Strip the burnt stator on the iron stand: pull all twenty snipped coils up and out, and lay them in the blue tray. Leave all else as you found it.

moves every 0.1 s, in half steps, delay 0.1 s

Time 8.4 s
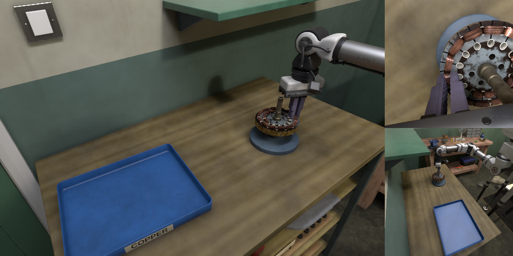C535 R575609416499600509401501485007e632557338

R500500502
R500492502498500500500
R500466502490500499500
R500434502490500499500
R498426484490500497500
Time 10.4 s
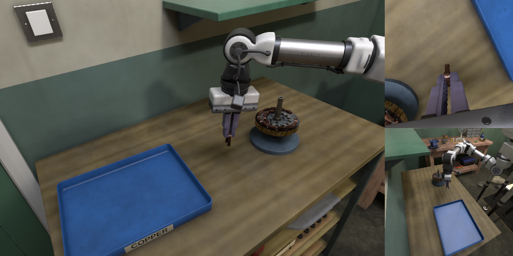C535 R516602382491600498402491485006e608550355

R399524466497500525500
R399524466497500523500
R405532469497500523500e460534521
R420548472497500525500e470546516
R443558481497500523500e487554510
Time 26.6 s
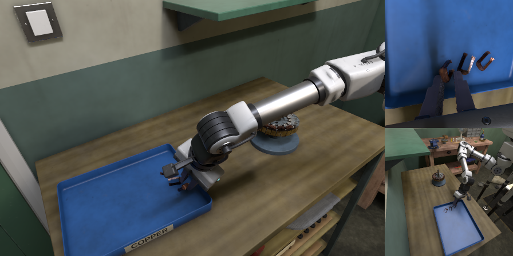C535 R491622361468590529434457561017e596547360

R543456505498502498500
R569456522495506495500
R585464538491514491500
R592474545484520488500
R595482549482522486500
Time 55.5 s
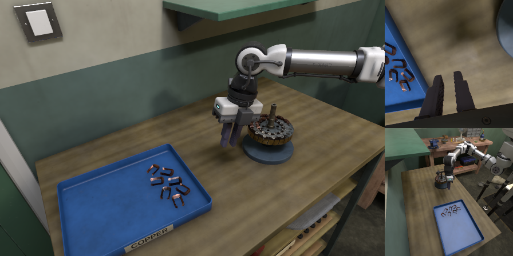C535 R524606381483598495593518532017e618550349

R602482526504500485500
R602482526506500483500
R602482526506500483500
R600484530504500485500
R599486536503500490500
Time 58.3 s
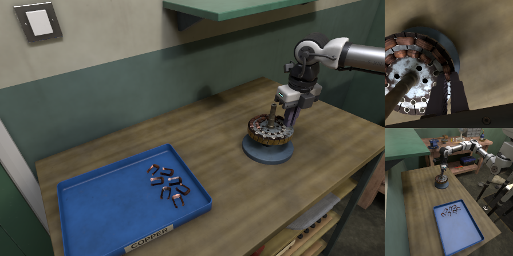C535 R568609405497600509595500532007e633551335

hold
hold
hold
R500458502494500499500
R500422496488500498500
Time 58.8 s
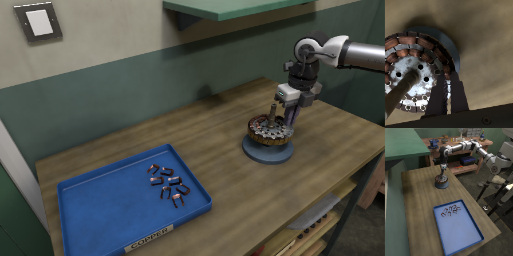C535 R567607405497600508594500533007e632549336

R497424472487500496500
R487450447491500495500
R465476432
R439494429e496490500
R422502437498500500500
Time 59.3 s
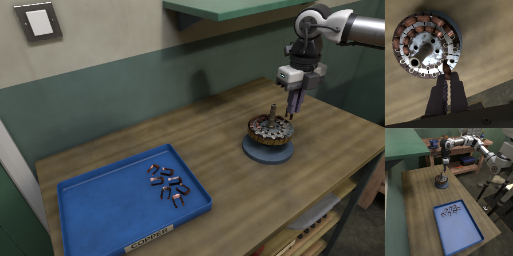C535 R562593393500600501594499533007e631541334

R412506444
R409508449
R409512449
R409518451
R409520451e448516549
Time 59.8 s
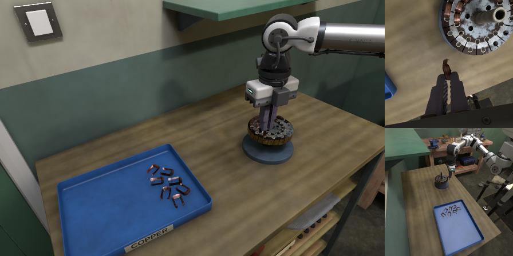C535 R540595379500600501594500533007e623538341

R409524451499500504500e448542555
R409526451497500510500
R407524449494500517500
R405522449492500519500
R405524449493500521500
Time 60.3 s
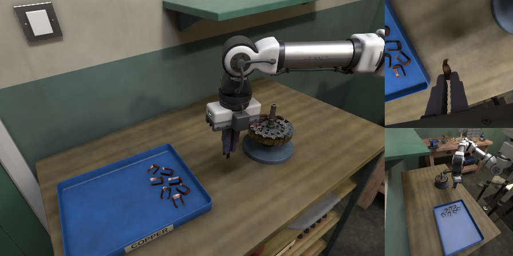C535 R512602364492600497594509533007e606545356

R405524449493500523500
R407524449493500523500
R409526451493500523500e453538526
R418540458493500523500e459550523
R433554466493500521500e474558519
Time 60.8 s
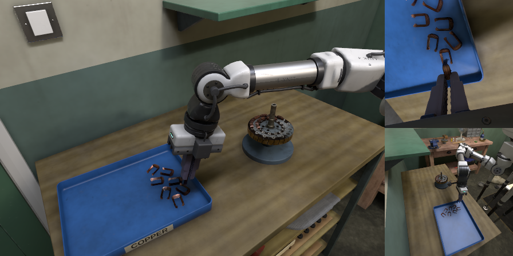C535 R487609350472595490590530532007e593555363

R459558479494502519500
R483554490496502515500
R496536499
R500518502
hold
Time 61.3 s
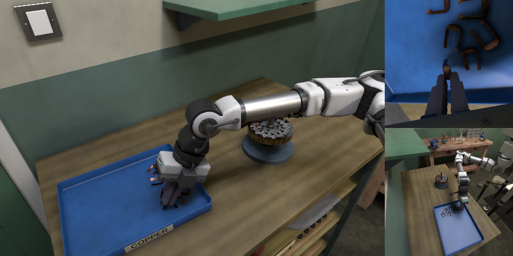C535 R479621346460591486586542529007e593565364

hold
hold
hold
R500500500500500500510
hold
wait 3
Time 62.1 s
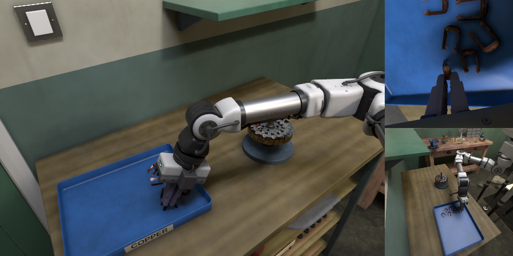C535 R479622346460591486586542529016e593565364

hold
R502498502
R515480506
R532462514500498500500
R556456527501496496500
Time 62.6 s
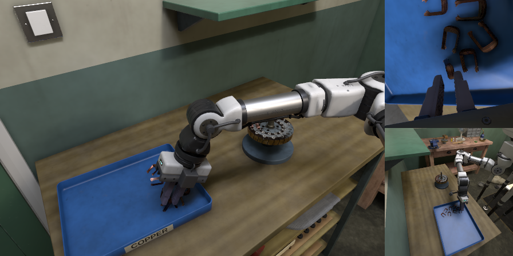C535 R481620346460591486586542529017e594564364

R577460539503492494500
R591470547503488490500
R595478551504484485500
R595482553506482485500
R597484552506482485500e548490468
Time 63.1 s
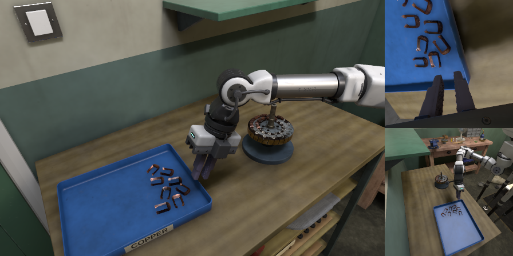C535 R504610359470594486586533540017e613558354

R597484552508484485500e542490468
R597484552508484485500
R597482554508484485500
R596484555508482485500
R596484555510482487500
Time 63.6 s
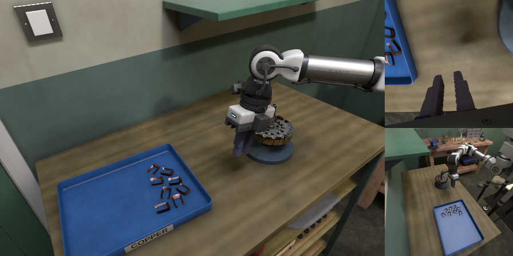C535 R531606374485598490582518555017e625555345

R596482555510484487500
R596482555510484487500
R594484557510484487500
R589486564509488491500
R577488571505490493500
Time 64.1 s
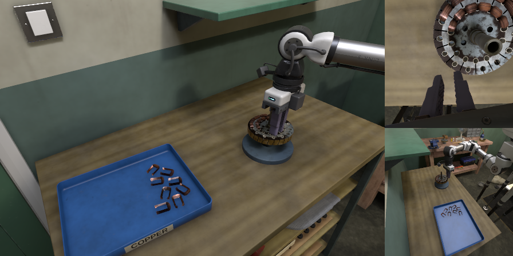C535 R554601388497600498574504567017e631552338

R551496584503494496500
R521508588
R501526570
R492538545
R493538521
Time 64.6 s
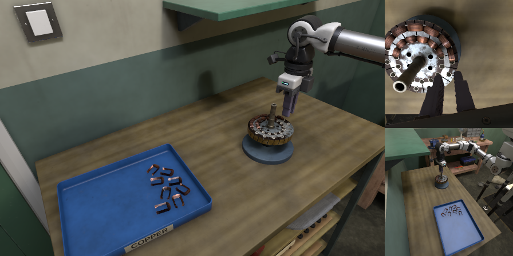C535 R566603410500600500571500571017e627554343

R495530505
R498522500
R500514500
R500508500
hold
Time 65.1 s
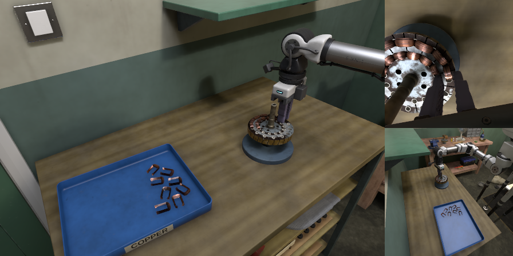C535 R565609411500600500571500571016e626556344

hold
R500502500500500500483
hold
hold
hold
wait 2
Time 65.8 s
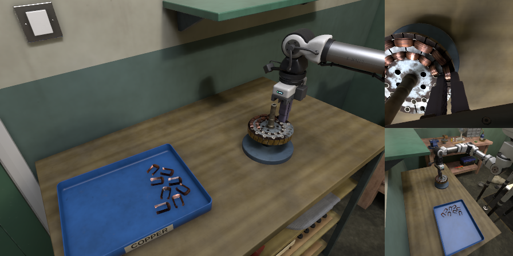C535 R565609411500600501571499571007e627556344

R498502498505500505500
R498502500512500513500
R498500500512500515500
R498496500
R498494500502500502500
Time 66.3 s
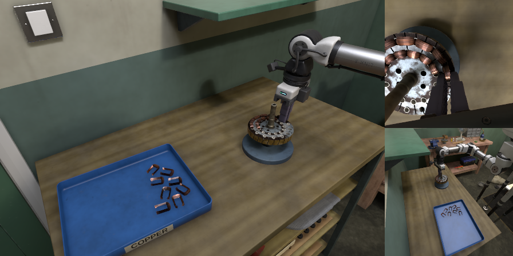C535 R565609411493600507571500570007e631558340

hold
R498494500
R498496500500500502500
hold
hold
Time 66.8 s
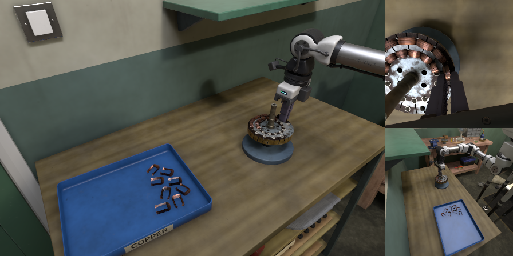C535 R565608411494600507571500570007e631558340

R498458502500500498500
R493420505498500496500
R472424520500500496500
R448450533
R420476524500500498500
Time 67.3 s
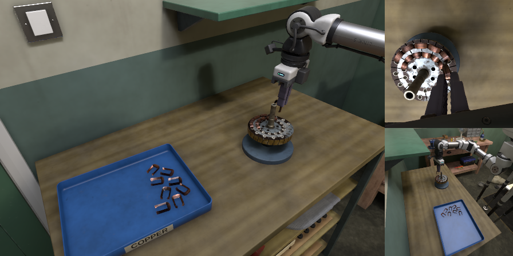C535 R561595414496600506571499570007e626551343

R403492500500500498500
R405502466e459502529
R414504438e478502515
R418506426
R420510423
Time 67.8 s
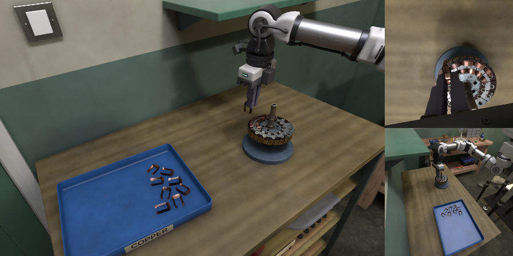C535 R535594404497600506571498570007e613548352

R418514426
R417518430
R411520435494500503500
R407522437491500507500
R405524437487498510500
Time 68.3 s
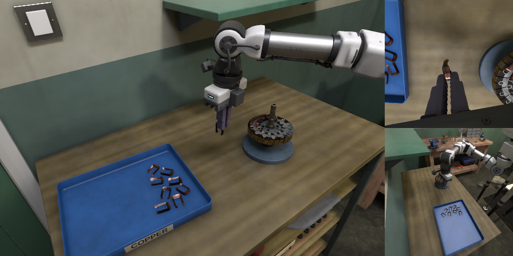C535 R511599385494600503571502570007e601548358

R405526435484498514500
R405526437482498514500
R405524437480500515500
R405524435480500517500
R407526437482500516500
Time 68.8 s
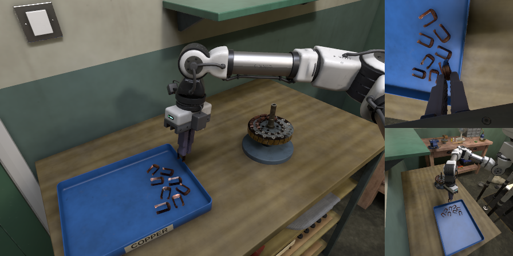C535 R485606367481597485569523569007e586556365

R416540444482500514500e448558517
R430554454482500514500e457564511
R456560471485500512500e481558506
R482554486489500509500
R496536497
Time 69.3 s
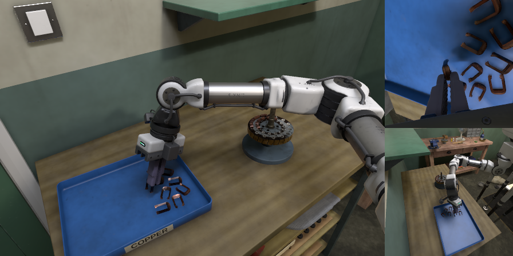C535 R469619357471591471565541564007e577571368

R500520500
R500506500
hold
hold
R500500500500500500510
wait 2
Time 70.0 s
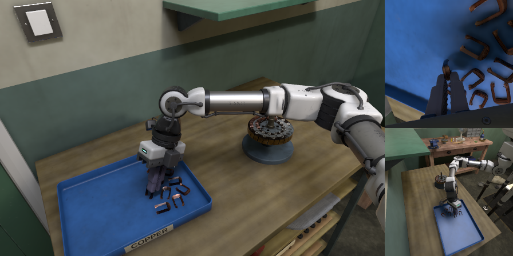C535 R469622357470591471564542564007e577573368

hold
R507488507
R520470516
R540458527
R562456543504496498500
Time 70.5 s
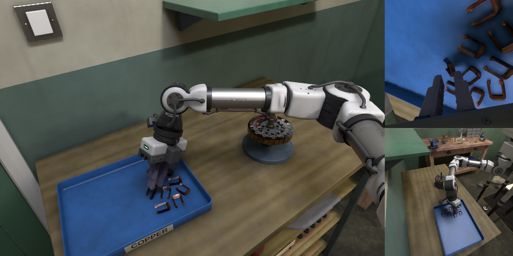C535 R471619358470591471565542564017e579571368

R579462553507494493500
R588472558511494491500
R590478559513492490500
R592480559515490490500
R594480561515492490500
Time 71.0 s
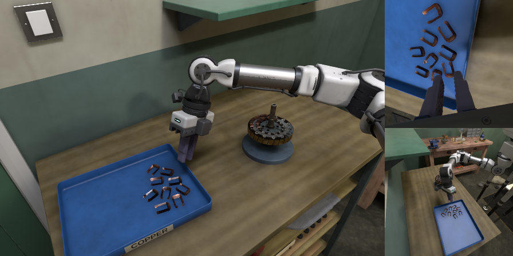C535 R495609374478595478563531571017e596562363

R594480559515492490500
R592480561515492490500
R591482563515492490500
R589484565515492490500
R585484568515492492500
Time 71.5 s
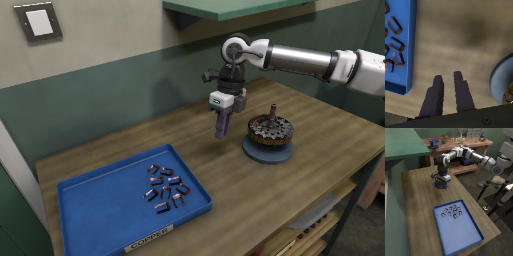C535 R518604389487599489560517578017e607557358

R582486572515492492500
R580488579515494490500
R580490577515494492500
R581492570511494495500
R584496546508498497500
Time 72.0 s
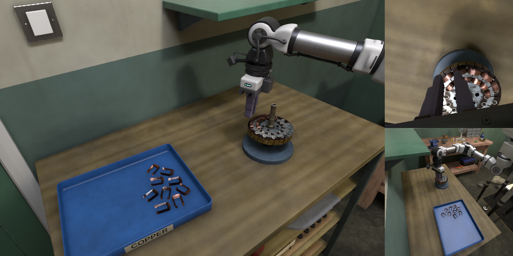C535 R543600412495600504554500584017e616553352

R588502509504500498500
R574514481500500498500e550512464
R544530468496500497500e535522475
R517538476493500495500
R505534489493500495500
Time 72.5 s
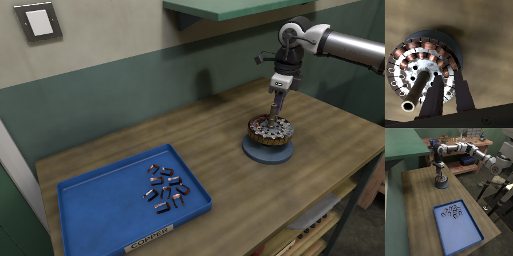C535 R560603412497600504554498584017e625556345

R501528496494500497500
R500518498
R500510500
hold
hold
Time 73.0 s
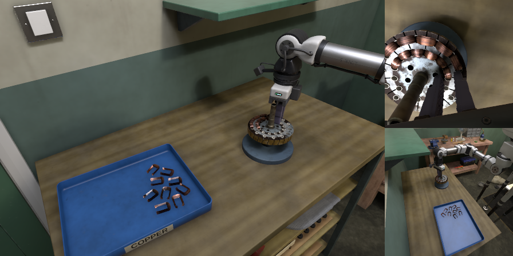C535 R561609410500600500553500585016e625558346

R500504500500500500483
hold
hold
hold
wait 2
R498502500503500506500
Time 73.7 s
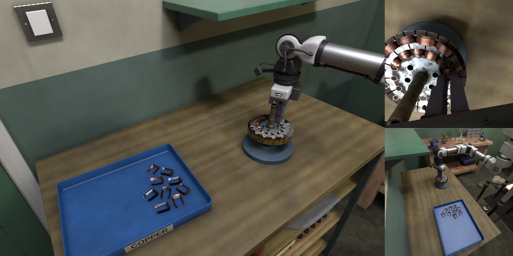C535 R561609410500600501553499585006e625558346

R500502500510500515500
R500498500510500519500
R498496500
R498494500500500500500
hold
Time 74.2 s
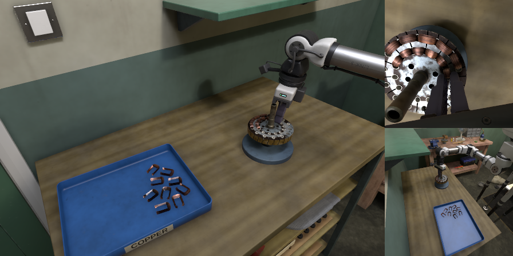C535 R561609410493600505553499585006e629560343

hold
hold
hold
R498458502500500498500
R495420507499500494500
R481422527499500494500
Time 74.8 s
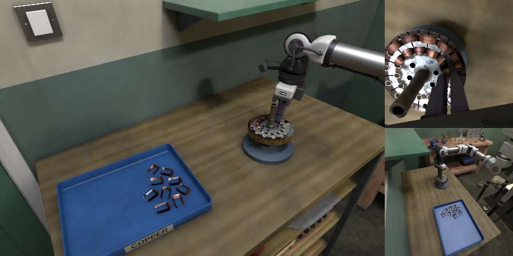C535 R561602410494600505553499584007e627555344

R465450541500500496500
R436478524
R412494491
R410504457
R417508434
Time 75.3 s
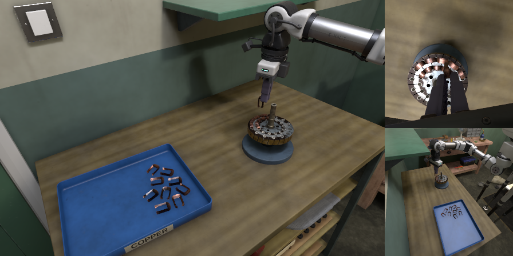C535 R545593413497600505553498584006e614550352

R422508427500500500500
R421510429
R413514436500500500500
R408516445
R402520456494500503500
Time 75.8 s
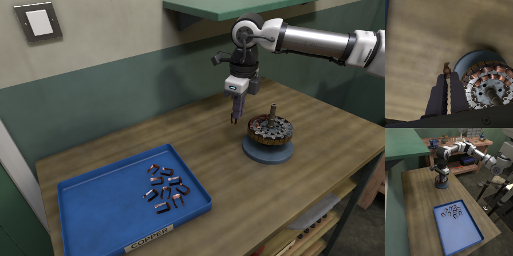C535 R525596396497600506554497584006e609548355

R399524462489500505500e424522538
R397524467485500508500
R395524469481498510500
R395524469479498511500
R395524467479500511500
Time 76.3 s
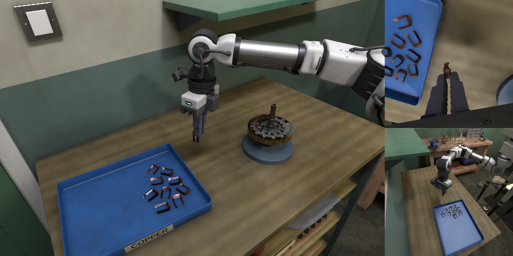C535 R494603385491599492553512584006e584555366

R395524467477500511500
R397526468477500513500
R408540471479500513500
R425554477481500510500
R454560486483500508500
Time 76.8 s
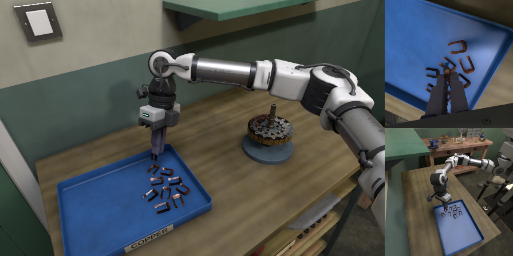C535 R469610377482595474550532580006e567564368

R481556492487500508500
R496536497
R500516500
R500506500
hold
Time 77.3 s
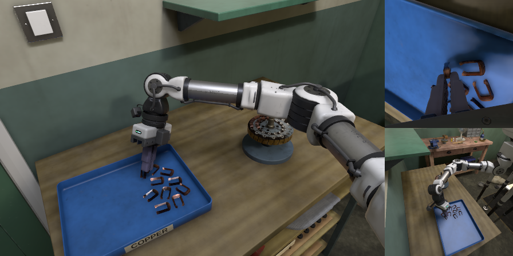C535 R463622374477591465548542577006e563573368

hold
hold
R500498500500500500510
hold
hold
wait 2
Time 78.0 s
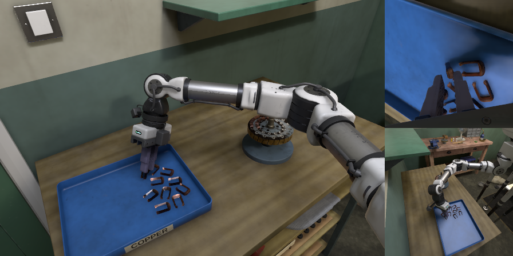C535 R463622374477591465549542577016e563573368

hold
R507490505
R516470514
R537456522502498500500
R566456526504498498500
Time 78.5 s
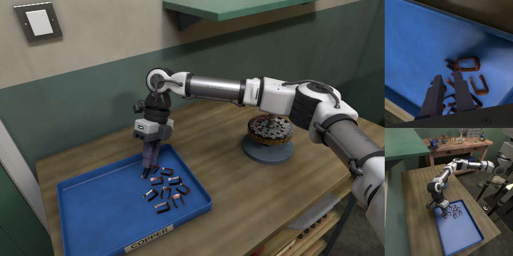C535 R467616377478591465548541577016e566570369

R588462527507496495500
R598470528513492494500
R600478526515492494500
R602480526515492492500
R604480525515492492500
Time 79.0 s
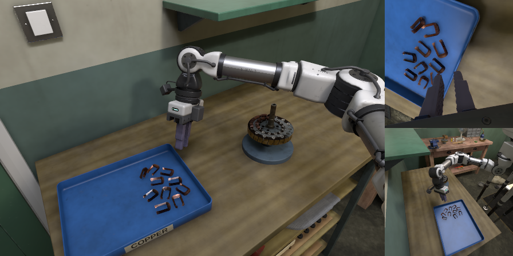C535 R493609384484596475545529584016e586563366

R604480525517492492500e578484476
R602480528517492494500e575484472
R601480534515492494500e567480471
R598482540515492494500e561482470
R593486551517492494500
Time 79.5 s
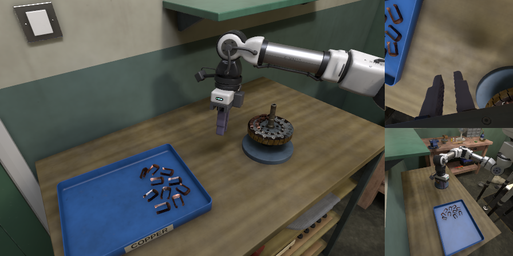C535 R521603393491599490540513591016e606558358

R588488560517492494500
R583490568515492494500
R580492575513494494500
R576492577512494497500
R580494561510496497500
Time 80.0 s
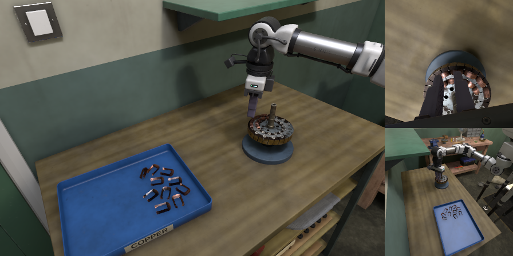C535 R541600410496600502534499594016e614556353

R589500533
R578512510500500498500
R550530496496500497500
R523540491494500497500
R509536495494500497500
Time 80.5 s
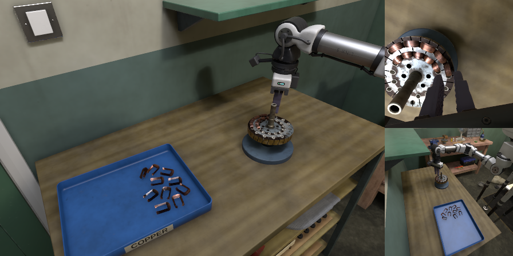C535 R560605416498600503533498594016e622558348

R504526498496500497500
R500518498
R498510500
R500504500
hold
hold
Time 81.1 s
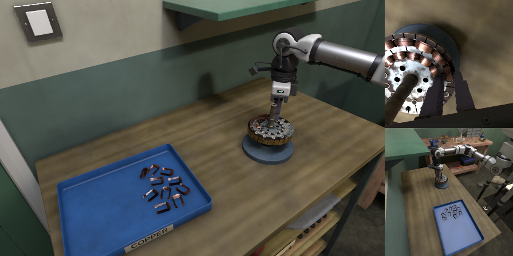C535 R560609415500600501533499594016e622560349

R500504500500500500484
hold
hold
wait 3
R500504500501500506500
R500502500504500518500
